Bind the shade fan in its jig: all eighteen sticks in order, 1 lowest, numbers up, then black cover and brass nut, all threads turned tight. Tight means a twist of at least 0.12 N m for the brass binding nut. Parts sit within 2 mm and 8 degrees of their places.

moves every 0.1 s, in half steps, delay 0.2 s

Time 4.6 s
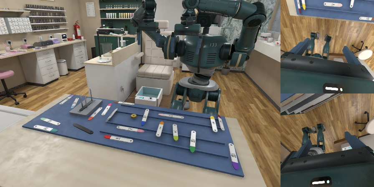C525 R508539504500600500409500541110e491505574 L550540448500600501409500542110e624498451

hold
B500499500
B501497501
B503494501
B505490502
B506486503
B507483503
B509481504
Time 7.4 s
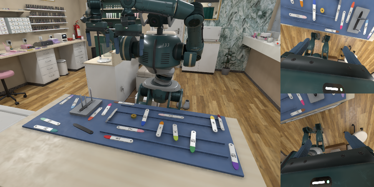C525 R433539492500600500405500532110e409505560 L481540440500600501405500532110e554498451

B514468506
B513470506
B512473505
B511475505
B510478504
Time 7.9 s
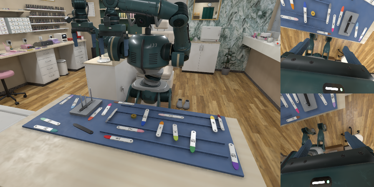C525 R415539488500600500405500530110e390505555 L464540438500600501405500530110e537498450

B509481504
B507485503
B505487503
B504490502
B503494501
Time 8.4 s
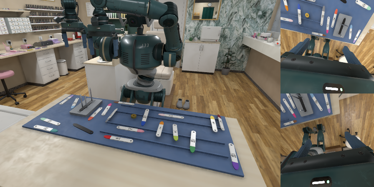C525 R404539485500600500404500528110e377505552 L453540435500600501404500529110e526498449

B501497501
hold
hold
hold
hold
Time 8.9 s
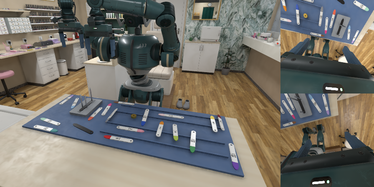C525 R401539484500600500404500528110e374505551 L451540435500600501404500528110e523498449

hold
hold
B500501500
B500503501
B501505502
hold
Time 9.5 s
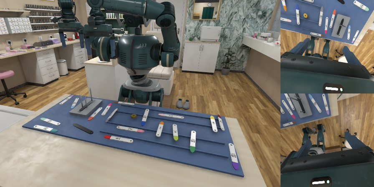C525 R401539484500600500404500528110e375505551 L451540435500600501404500528110e524498449

hold
hold
hold
hold
hold
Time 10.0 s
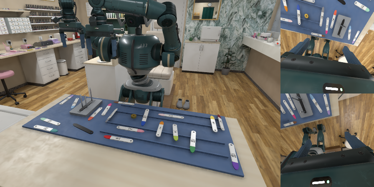C525 R402539483500600500404500528110e375505550 L452540434500600501404500528110e525498448

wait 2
L502500500500498500500
L504502498500494500500
L510504494500488500500
L516508490502480500500e514508486
L520512488502472500500e520514480
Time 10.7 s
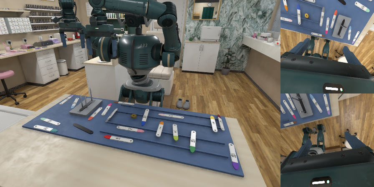C525 R402539483500600500404500528110e375505550 L453541434500600501403500526110e525498448

L526516484502464498500e524514480
L532516482502458498500e530514478
L536518482502450498500e536518476
L540522480502444498500e540522474
L544526478500442498500e544526474
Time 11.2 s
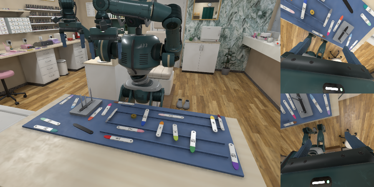C525 R402539483500600500404500528110e375505550 L460544430501600503400501494110e533502442

L548528478500438498500e548528474
L550530480500434498500e550530476
L550530480500430498500e552532478
L552532480500428498500e552534478
L552532482500428498500e554534482
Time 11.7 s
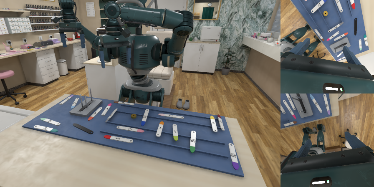C525 R402539483500600500404500528110e375505550 L472552425501600504419503441110e545509436

L552532484498430498500e554534486
L550532488498432500500e552534488
L548530490498434500500e550536490
L546530490498436500500e546532494
L542528492498442498500e542528498
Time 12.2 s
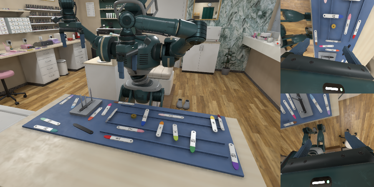C525 R402539483500600500404500528110e375505550 L485560421500600503470503405110e559518432

L538524494498448500500e534526498
L534520496498452500500e534524500
L530518496498460500500e530518502
L524514498498468500500e522516502
L516510500500476500500e516510502
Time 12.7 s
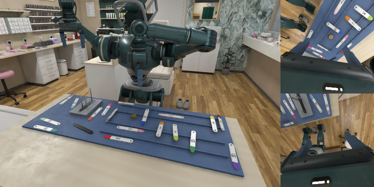C525 R402539483500600500404500528110e375505550 L495566420500600501515501401110e567524432

L510508500500484500500e510508500
hold
L502502500500498500500
hold
hold
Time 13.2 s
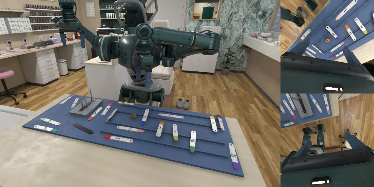C525 R402539483500600500404500528110e375505550 L499569419500600500534500406110e571527432

hold
R498500502500502500500
R492500504498508500500
R486502506498514498500
R482504508498520498500e498510516
R478504510498526498500e498512522
R474506514496532496500e496520526
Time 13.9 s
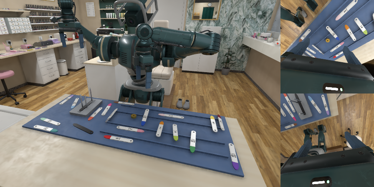C525 R400539484501600499407501536110e374507552 L499569419500600500534500406110e571527432

R468510516496538494500e494526528
R466512516496542494500e492530530
R466514518496544494500e492532530
R466520518498546492500e490538528
R466524516498550488500e490542526 L500500500
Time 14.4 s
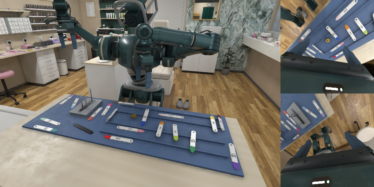C525 R393542488505600494422507563110e373512558 L499569419500600500534500406110e571527432

R468528514500552486500
R472530512500552486500
R476534508502552486500e484554510
R480538504504552486500e484556506
R486540498506550486500e484554500
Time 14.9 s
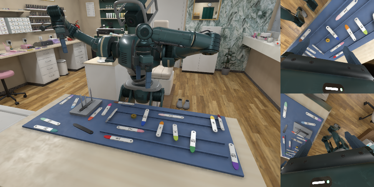C525 R385548492513599490460515590110e370524565 L499569419500600500534500406110e571527432

R492540494506548486500e484554494
R496540488508546486500e482552484
R500538482510542488500e482546476
R506536478512540490500e482540468
R510532476514540492500e482536464
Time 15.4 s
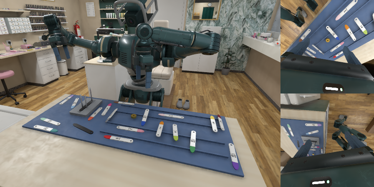C525 R382559490521597488504512599110e366538564 L499569419500600500534500406110e571527432

R514528472514538494500e482530460
R514524472512536498500e486520458
R516522470512534502500e488516458
R516518472512532504500e490510456
R514514474512530506500e492500458 Le500498502
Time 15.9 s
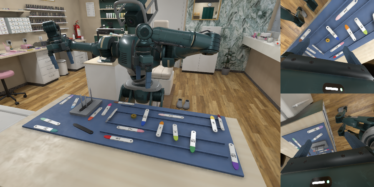C525 R385566483522597491538499592110e362547555 L499569419500600500534500406110e571527432

R512510476512530508500e496496462
R512504474510532512500e494488460 Le500500502
R510502476510528512500e496484462
R506502482506524512500e498486472
R504502486506522510500e500484476
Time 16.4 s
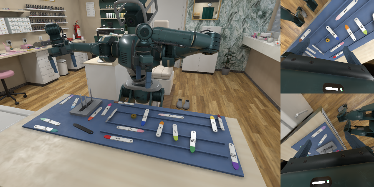C525 R389569476513599497562494578110e359547544 L499569419500600500534500406110e571526432

R504500488504520510500e500484480
R502498490502516510500e500488484
R502498492502514510500e500488486
R500498494502510508500e500490490
R500498496502508506500
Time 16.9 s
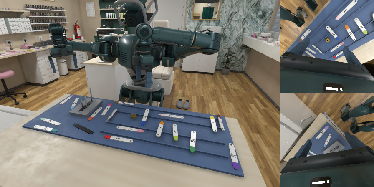C525 R389569473503600499576498564110e359542537 L499569419500600500534500406110e571526432

hold
hold
hold
L510500498500482500460
L520502496500462500460
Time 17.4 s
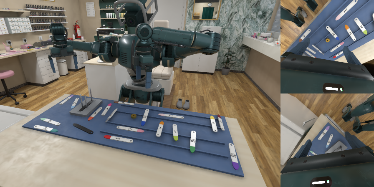C525 R389569472500600500579500562110e359541535 L499569419500600500534500406110e571526432

L534514494500436500460
L542528492500416500460
L548536492502406502460
L548540492502406502460
L548542492500406500460
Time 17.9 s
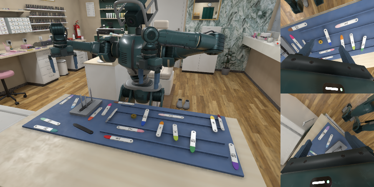C525 R389569472500600500579500562110e359541535 L508574418500600500581500442073e580528435

L548544490500406498462
L548544490502404500500e542514522
L548546490500404500500e542512524
L548546492500406500500
L548548492500404500500
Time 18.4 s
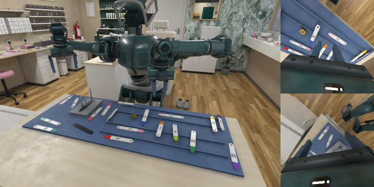C525 R389569472500600500579500562110e359541535 L519584416500600501599500515032e588532439

L548550490500404500500
L546550490500408500500
L540546492500420500500
L534540494500432500500
L524530496500454500500
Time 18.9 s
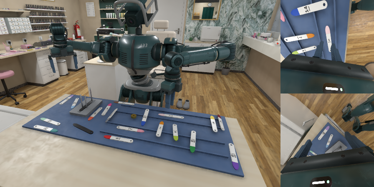C525 R389569472500600500579500562110e359541535 L531597414500600501554499584026e598538445

L514522498500472500500e508500508
L506512500500488500500e504498504
L500502500500496500500
L500500500
hold
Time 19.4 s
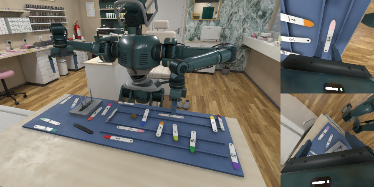C525 R389569472500600500579500562110e359541535 L536603413500600501526499597026e601540448

L500504500
L502516504
L502532506
L502536504500502500500
L500530502
L500516500
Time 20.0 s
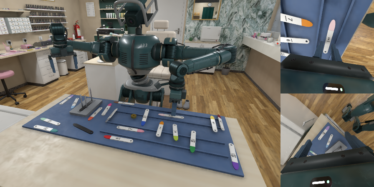C525 R389569472500600500579500562110e359541535 L536608414500600501526499597026e601542448

hold
hold
L500504500500500500475
hold
hold
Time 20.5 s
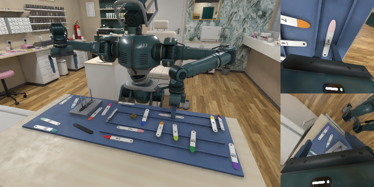C525 R389569472500600500579500562110e359541535 L536610414500600501527499596025e601543448

hold
L500490498
L500466498500500500500
L482444504500520500500
L454436510500556500500
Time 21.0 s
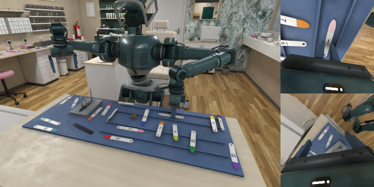C525 R389569472500600500579500562110e359541535 L536609414500600501527499596017e602542448

L430444514500584498500e454466464
L420456517500598500500e444466460
L420468519500600500500
L418474519500602500500
L420478519500600500500
